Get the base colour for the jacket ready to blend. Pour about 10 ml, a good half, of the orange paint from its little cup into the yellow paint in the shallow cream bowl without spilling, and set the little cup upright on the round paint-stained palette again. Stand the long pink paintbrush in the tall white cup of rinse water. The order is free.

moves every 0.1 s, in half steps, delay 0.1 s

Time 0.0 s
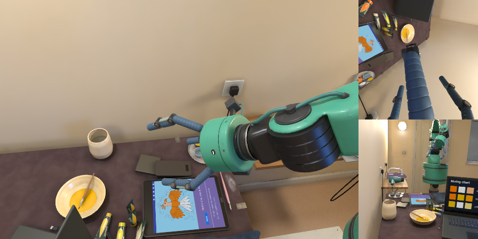C545 R495611339434565538431467435128e655500315

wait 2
R502504499496502501500
R502514499492504500500
R504522499486508502500
R506532500480512503500
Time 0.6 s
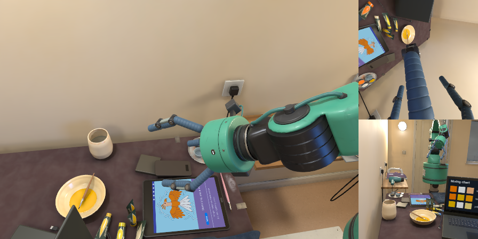C545 R496613339434566537430464438128e655500315

R510538499474516505500
R510546499470520504500
R512554497464524504500
R513560496460528505500
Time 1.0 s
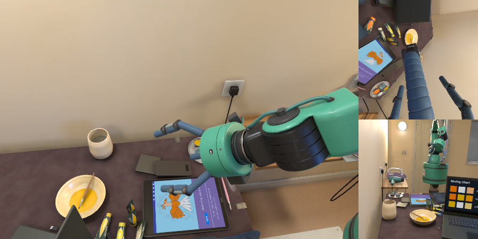C545 R498622339436570532424451457128e653501316

R514560498457532508500
R516562500453536509500
R516566500448540508500
R516568500444544509500
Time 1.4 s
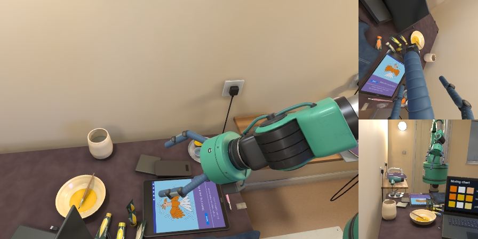C545 R501637338439577521422438502128e649505317

R517566502442550510500
R518562505441554510500
R517562510439558511500
R514562515439560511500
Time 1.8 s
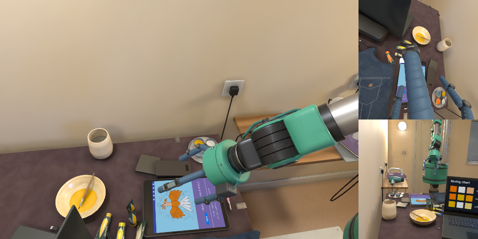C545 R504650339440579512436443551128e645506319

R515556519439564511500e444488522
R513554525439568513500e462506521
R519554532431578515500
R518554543434578516500e466516526
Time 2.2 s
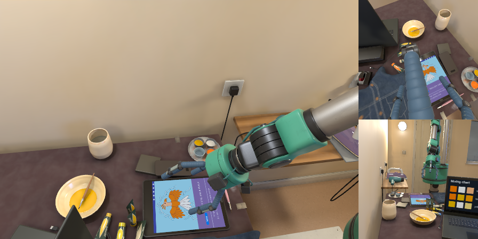C545 R508663345437577507484478596128e632505325

R515544548440574516500
R524540556443574518500
R524538564447574519500
R529538569449574518500
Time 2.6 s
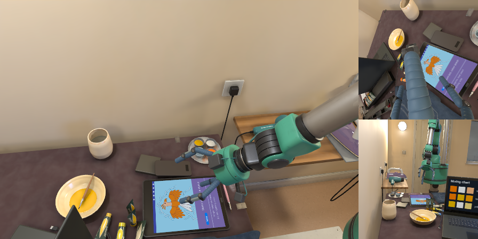C545 R511671354432573509531517593128e628508329

R532534572451574520500
R537534575456572520500
R544532577458570522500
R548530578463568523500
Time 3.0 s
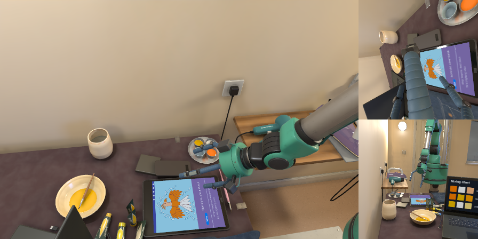C545 R518678370430568521567552553128e625513335

R550528577467566522500
R553524573472562520500
R555522570476558519500
R557520563479554520500
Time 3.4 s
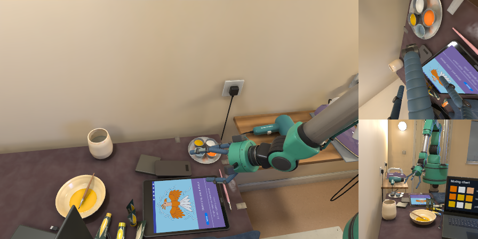C545 R529684386433564537570571504128e625518339

R555518557482548519500
R551516550486542516500
R548514545487538514500
R542510538491534513500
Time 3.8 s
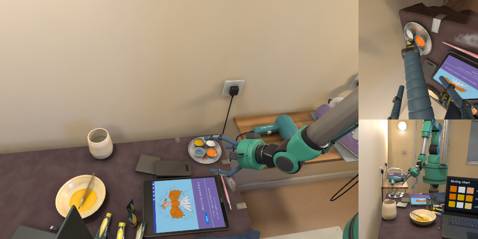C545 R541688398439562550555578471128e625522342

R535508530494526510500
R529506521496520507500
R521502515497516505500
R513502509499510502500
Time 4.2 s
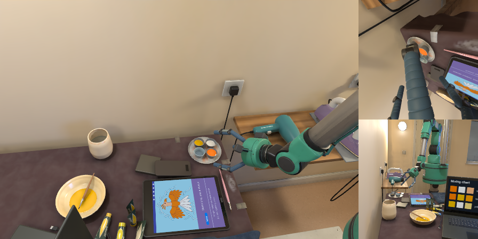C545 R548689404445560558542580457128e626524343

hold
hold
hold
R497506505500500500460
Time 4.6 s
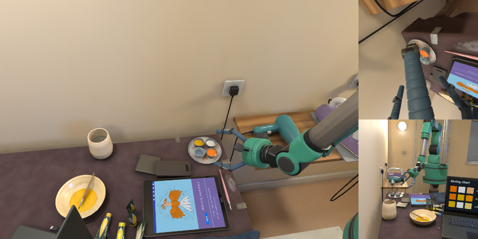C545 R549690404445560559541580456128e626524343

R493516512500500500460
R485532523500498500460
R479544531500498500460
R477548531500498500465
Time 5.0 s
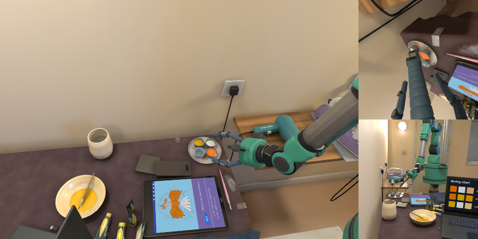C545 R546696409445560558541580457088e622530348

R480542526
R486532518
R491522511
R493518506
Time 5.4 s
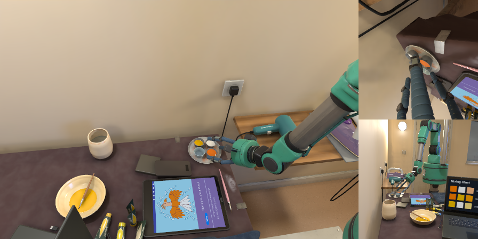C545 R543703413445560558542580457066e618536351

R493516506
R495518505
R497514505
R499508502
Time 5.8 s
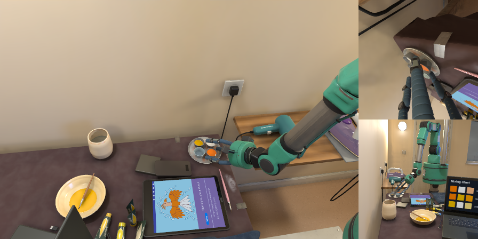C545 R542707414445560558542580457066e616540353

hold
hold
R500498500500500500480
hold
hold
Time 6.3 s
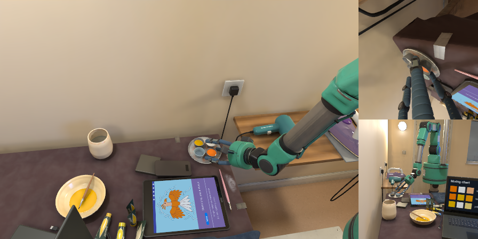C545 R541707415445560558541580457066e615541353

hold
hold
hold
hold
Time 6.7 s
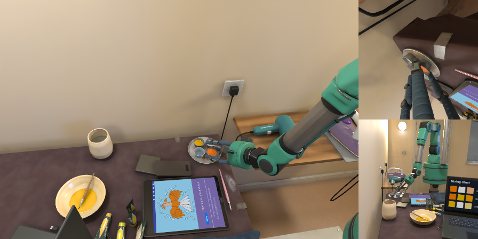C545 R541707415445560558541580457053e615541353

hold
hold
hold
hold
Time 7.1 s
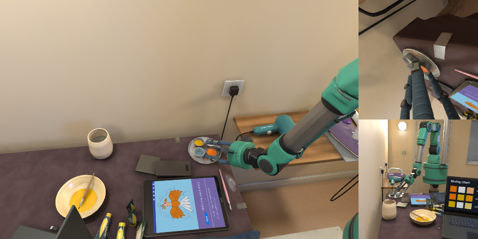C545 R541707415445560558541580457053e615541353

hold
hold
hold
hold
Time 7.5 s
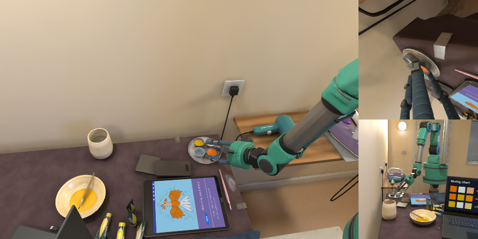C545 R541707415445560558541580457053e615541353

hold
hold
hold
hold
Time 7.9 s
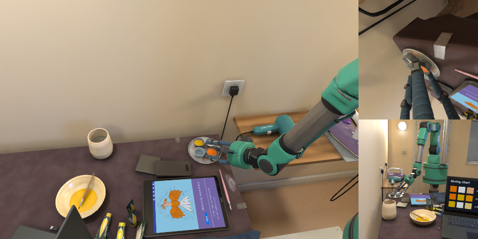C545 R541707415445560558541580457053e615541353

hold
hold
hold
hold
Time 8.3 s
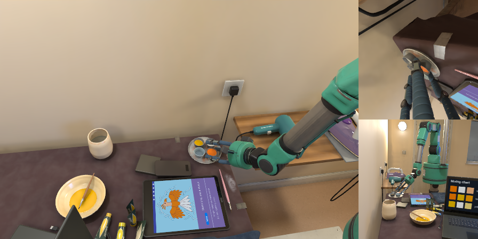C545 R541707415445560558541580457053e615541353

hold
hold
hold
hold
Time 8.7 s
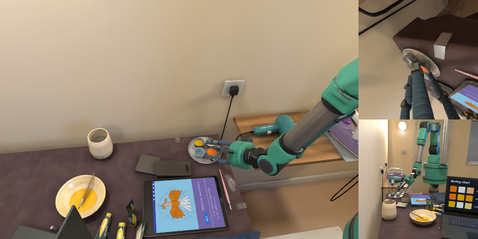C545 R541707415445560558541580457053e615541353

hold
hold
hold
hold
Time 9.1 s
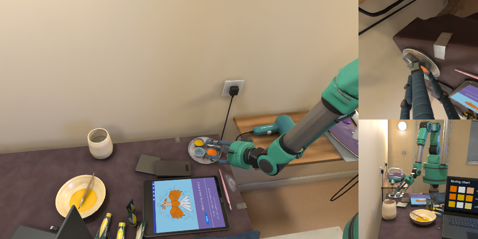C545 R541707415445560558541580457053e615541353

hold
hold
hold
hold
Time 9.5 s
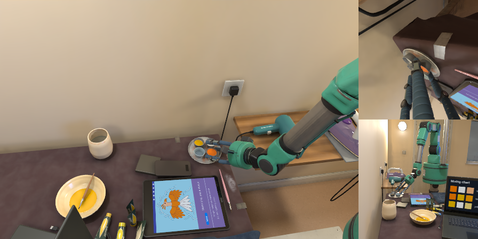C545 R541707415445560558541580457053e615541353

hold
hold
hold
hold
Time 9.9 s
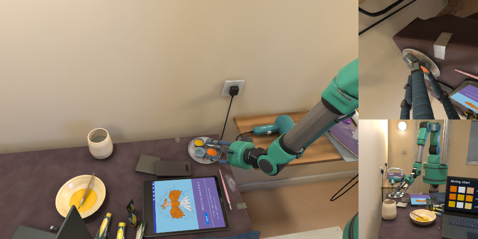C545 R541707415445560558541580457053e615541353

hold
hold
hold
hold
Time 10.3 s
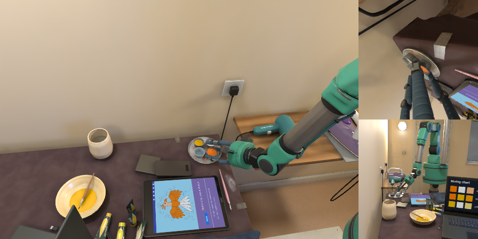C545 R541707415445560558541580457053e615541353

hold
hold
hold
hold
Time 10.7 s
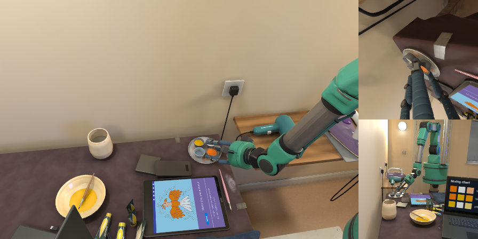C545 R541707415445560558541580457053e615541353

hold
hold
hold
hold
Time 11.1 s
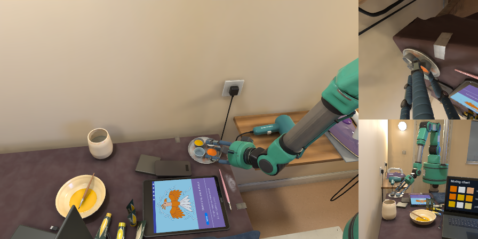C545 R541707415445560558541580457053e615541353

R500494500
R502488499
R501474498
R501464498
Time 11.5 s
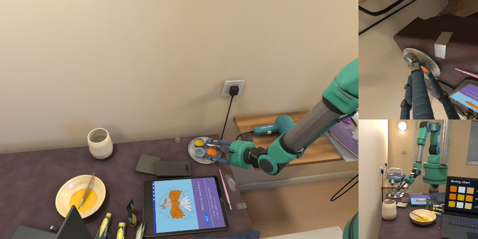C545 R541706415445560558541580457053e616540353

R501458498
R502462499
R502470499
R502482499
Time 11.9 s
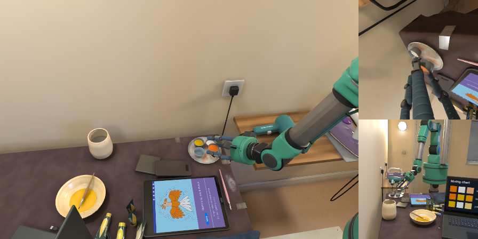C545 R542697414445560558541580457053e620532351

hold
hold
hold
hold
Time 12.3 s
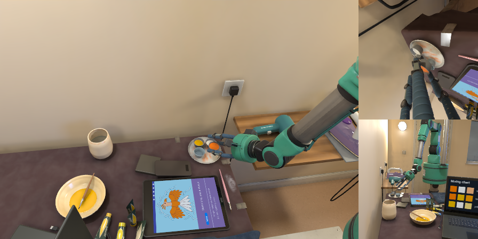C545 R542696414445560558541580457053e620531350

hold
hold
hold
hold
